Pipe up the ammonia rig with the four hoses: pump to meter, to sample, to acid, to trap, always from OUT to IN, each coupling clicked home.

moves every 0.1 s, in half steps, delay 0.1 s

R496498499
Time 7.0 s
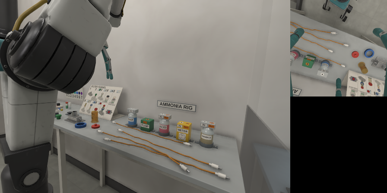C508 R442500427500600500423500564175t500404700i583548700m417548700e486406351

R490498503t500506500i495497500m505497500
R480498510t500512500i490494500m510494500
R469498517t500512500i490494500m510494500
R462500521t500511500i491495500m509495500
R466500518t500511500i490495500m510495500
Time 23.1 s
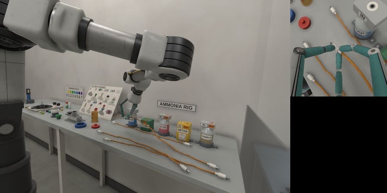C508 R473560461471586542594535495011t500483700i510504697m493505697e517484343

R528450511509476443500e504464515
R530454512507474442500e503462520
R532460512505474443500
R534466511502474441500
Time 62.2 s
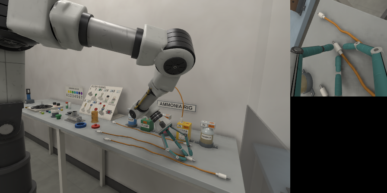C508 R550584390562569462441572537027t500479699i518508699m483508699e517481344

Ri500504500
Rm498504501
Rt500503500i490497501m509497501
Ri481492493m518492493
Ri484493493m517492493
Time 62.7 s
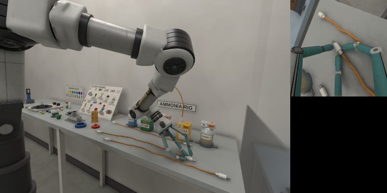C508 R550584390561569462441572537020t500481699i514506699m487506699e517481344

Ri488495494m512494494
Ri490499497m510499497
hold
Rt500501500
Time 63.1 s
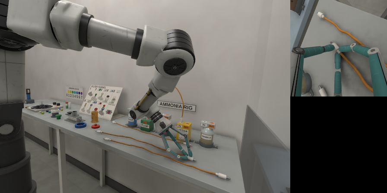C508 R550585390561569462441572537011t500482699i509502696m492502696e517481344

hold
Rt500502500
hold
hold
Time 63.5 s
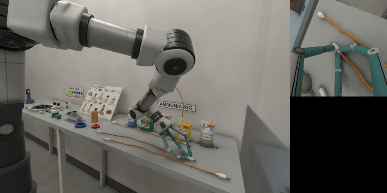C508 R550585390561569462441572537010t500483700i509503696m492503696e517481344

hold
R498478501
R500458500502500499500e505474488
R503434503515504500500
R507424502527508501500
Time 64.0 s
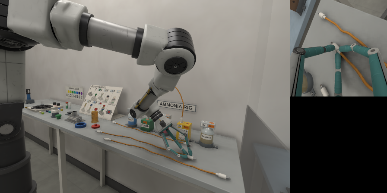C508 R550582390561569462441572537010t500483700i509503696m492503696e517480343

R514418504542512503500
R521416507551516503500
R525414510555518505500
R529416515556520507500
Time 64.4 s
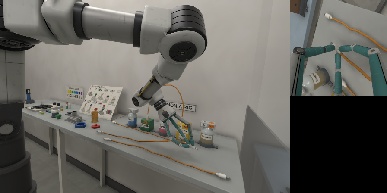C508 R553568393558578477444559558010t500483700i509503696m492503696e518471325

R532418518557522511500
R537422521556522514500
R539426522556522516500
R542432524555524518500
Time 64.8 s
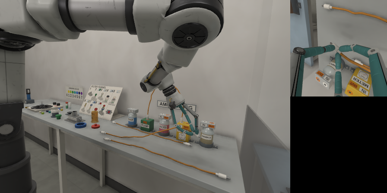C508 R557557396552585495449536578010t500483700i509503697m492503696e517469313

R542436526553524520500
R545440529552524523500e488486456
R546446531551524525500e488484464
R546452531549524528500e491490475
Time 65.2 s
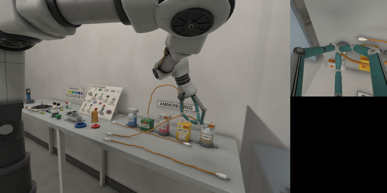C508 R565546402542589516459503591010t500483700i509503697m493503696e514466302

R544458531548524530500e493496483
R545464533546524533500
R543472534545524535500
R541478534544522538500
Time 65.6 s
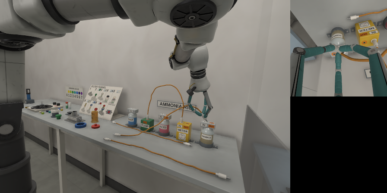C508 R572539409530588536475470592010t500483700i509503697m493503696e513465299

R538486533542522538500
R536492532540522541500
R532500533539522543500
R526506532537518544500
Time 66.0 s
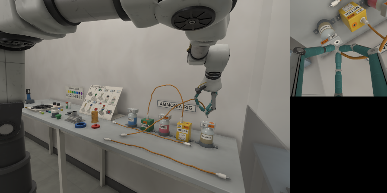C508 R579536416516582555497445583010t500483700i509503697m493504696e513465301

R519512530532516539500
R513516525524512533500
R506522523514508521500e512514544
R502524522
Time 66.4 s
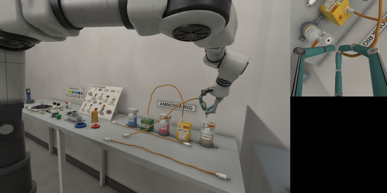C508 R583538422504572569520432570010t500483700i509502697m493504696e515468307

R499518517
hold
R496500501500500500500
hold
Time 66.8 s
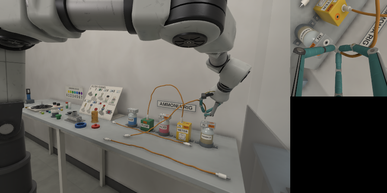C508 R583542426502570571524431568010t500484700i509502697m493504696e516469312

hold
hold
R496498499497500503500
R496500499491500507500
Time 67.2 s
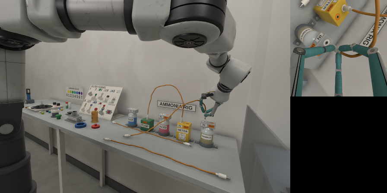C508 R583542426501570571524431568010t500484700i509502697m493504696e516469312

R496502499488500510500
R496504501488500510500
R496504499
R496504499497500503500
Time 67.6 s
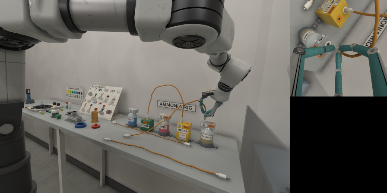C508 R583543425498574567527436572010t500484700i509502697m493504696e517469316

R496502499
R496502499
R498502501
R497504503
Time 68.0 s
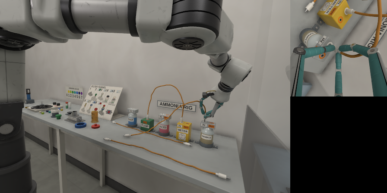C508 R583544425497575566528437573010t500484700i509502697m493504696e517469317

R496506501
R496508499
hold
hold
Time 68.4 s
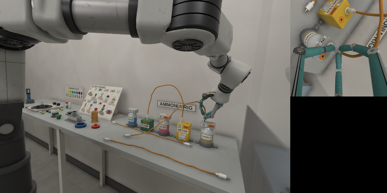C508 R583546426497575566528437572010t500484699i510502697m493505696e517470318

hold
R495508497
R496514495
R498522492
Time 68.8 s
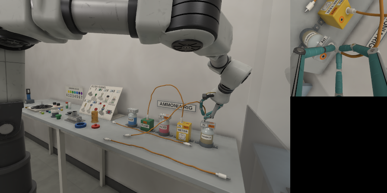C508 R583546426497575566528437572010t500484699i510502697m493505696e517470318

R497526490t500498500
R497532490i488497496m507494497
R498532492
R499536490i487495496m505491498
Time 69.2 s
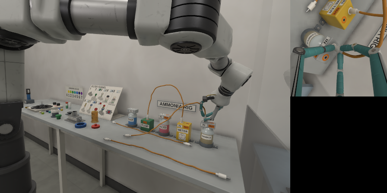C508 R584548425497574567528436572014t500482699i511505697m495509695e517471318

R500538492i486493495m504490498
R500538492i486494496m506491498
R498538492
hold
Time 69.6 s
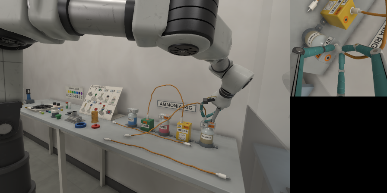C508 R584550424497574568528436571017t500482699i513509697m496512696e517473318

Rt500498501
Rt500496502
Rt500494502
Rt500492502
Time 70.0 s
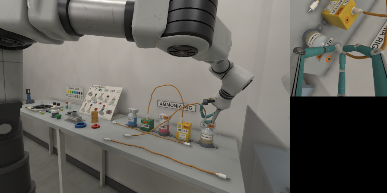C508 R584550424497573568528435571018t500484699i513510698m497513696e517473318

Rt500490502
Rt500488502
hold
R496524495t500499500i490494497m504493498
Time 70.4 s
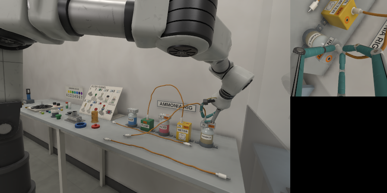C508 R584550424497573568528435571018t500484699i513510698m497513696e517473318

R492510500t500500501i498499500m501499500
R491496505t500500501i500501500m499501500e501488502
R490488509t500497500i501500500m498500500
R491484505t500496500i502500500m498500500
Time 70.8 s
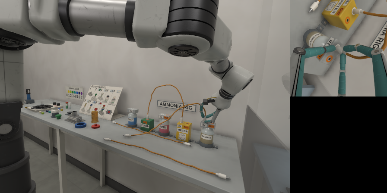C508 R584550424497574567528436572020t500485699i514511698m496515696e517472318

R491484490
R492484471i501500500
R490484449i499499500
R482482436499502502500t500499500i499499500m497499501
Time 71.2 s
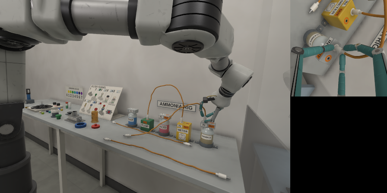C508 R583549423497575566528437572024t500481699i516511698m494515696e517471316

R471478431492506515500i501499501m493497502
R455476434485512527500t500499500i502500501m491497503
R434478443474518542500i502500501m492497502
R414482453467524553500e500478492
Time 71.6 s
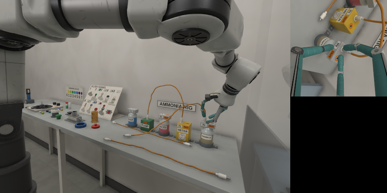C508 R579546412494577564535442574025t500480699i516510699m488512698e515469306

R394484463464526556500i501500500
R378486474461528552500m498500500
R367492485460526549500i501500500
R362498495460526542500
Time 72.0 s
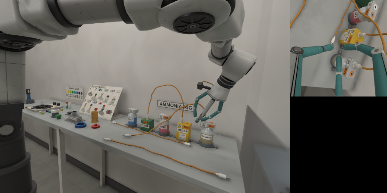C508 R562544404477584550560472575027t500480699i517510699m483510699e514465303

R359506508459524540500
R356510519460524536500e506494521
R357514529462524534500e512494534
R357518538460522530500e513490548
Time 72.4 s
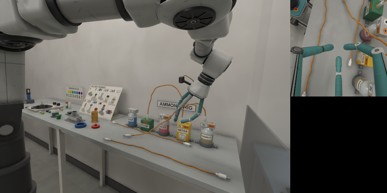C508 R538545403463587534574505568028t500480699i518510699m482511699e514464303

R361526547460522528500
R364530556459522526500
R371538567459522524500
R378542577458522522500e517508620
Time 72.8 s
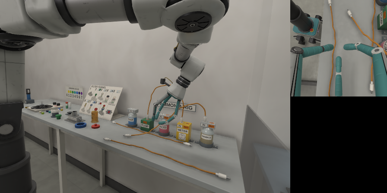C508 R513549409452586519579533553028t500480699i518510699m482511699e517463313

R390548589458522520500e511510642
R403556600455522519500e500520664
R422564609453520517500e485540685
R444568611456518514500e469552687
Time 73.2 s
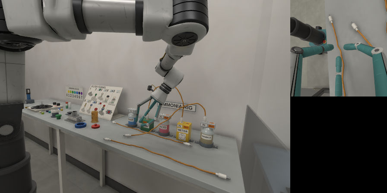C508 R493558423443582504579554531028t500480699i518510699m482511699e519464336

R468564602468514511500e460556661
R488556582481510505500
R502542560
R509528539
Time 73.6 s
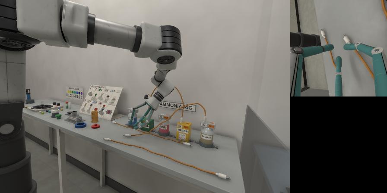C508 R486569440436576491576564511028t500480699i518510699m482511699e513473365

R506514521
R502504508
hold
hold
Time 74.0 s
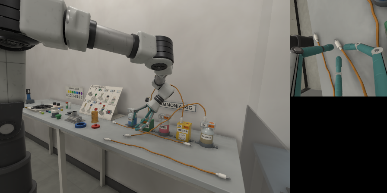C508 R487573446436576491576565510028t500480699i518510699m482511699e510477372

R488510493501502502500
R475524486501504502500
R466540481501508504500
R466544482501512504500
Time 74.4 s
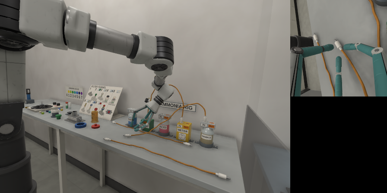C508 R486574445435576492575565509028t500480699i518510699m482511699e510478371

R473542487502510506500
R481534493501508504500e498522494
R489524497e497514503
R493516498
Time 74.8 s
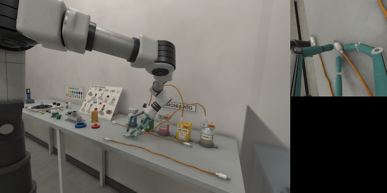C508 R481582443433574496574567505028t500480699i518510699m482511699e511482368

R494508500
Rm500500501
hold
Ri501502501
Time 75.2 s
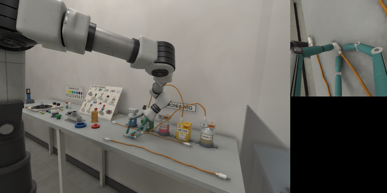C508 R481584443433574497574567505027t500480699i517509699m482509699e511482368

Rm499503501
Rt500503500i491496501m510496501
Ri482491493m518492493
Ri484492493m516492493
Ri489494494m511495494
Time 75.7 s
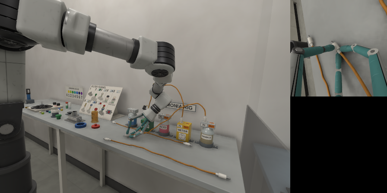C508 R481584442433574497574567505011t500482699i508503697m492503697e510483368

Ri491498496m509499496
Rt500502500i491499497m509500497
hold
Rt500503500
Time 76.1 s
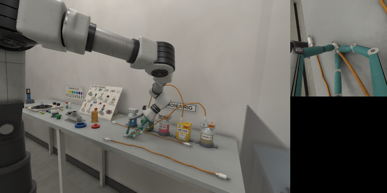C508 R481584443433574497574567505010t500482700i508502696m492502696e510483368

Rt500503500m509499497
Rt500503500
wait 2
Rt500495499i513509504m487510504
Rt500494499i516511505m484512505
R498498499t500493500i517512505m482512505
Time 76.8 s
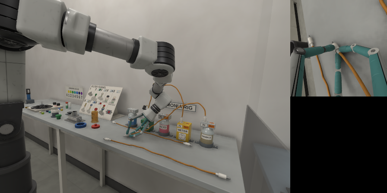C508 R481584443433574497574567505019t500481700i512507698m488507698e510483368

Rt500498500i508506502m490506502
Rm494506502
Rt500501500i503505501
Rt500501500
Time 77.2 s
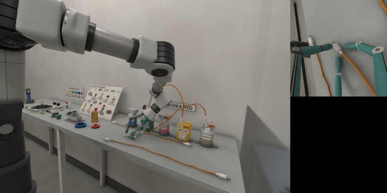C508 R481584443433574497574567505033t500477699i521510699m479510699e511482368

hold
Ri502505501m497506502
hold
R498500499t500501500i499502500m500503501
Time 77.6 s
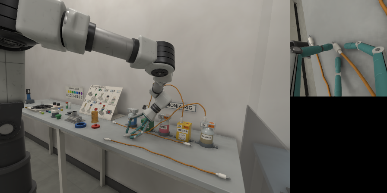C508 R481584443433574497574567505033t500477699i521510699m479510699e511482368

R499492498t500508498i490496497m510496497
R502482499t500516495i479490493m520490493
R506468500t500520493i474485490m526486490
R513460501t500494502i507504503m493504503
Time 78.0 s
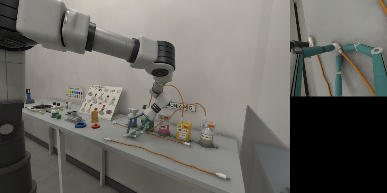C508 R481583442433574497574567505014t500486697i511507697m489506697e511482368

R516462500
R515468500
R508480500t500496501
Rm499501500
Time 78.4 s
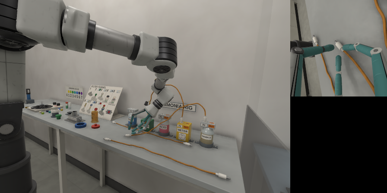C508 R484577443433574497574567505026t500480699i517510699m483509699e512479366

hold
hold
R485514500498494501500
R475530501498488501500
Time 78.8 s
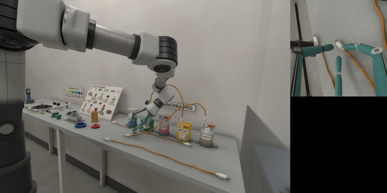C508 R485576443433574497574567505029t500479699i518510700m482510699e512479366

R471538500498486501500
R479534500498490501500e483522530
R487524499
R493518498500498500500
